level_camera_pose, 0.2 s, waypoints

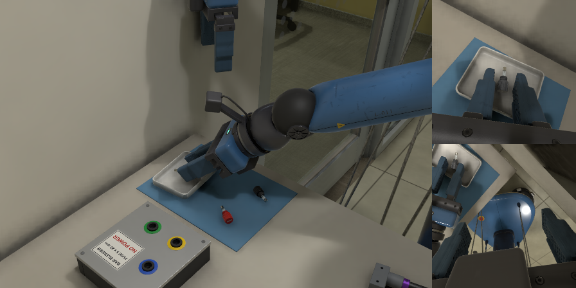R 2 375 778, 0 100 0, -23 0 97, 94. L -40 539 663, -73 64 24, 31 0 95, 26. Camera 1369, 0 59 80, 100 -1 0
R500594444500600500477500597094 L490635416427564524531500595026

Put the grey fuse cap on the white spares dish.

R501594445 L493628415428565524531500595050
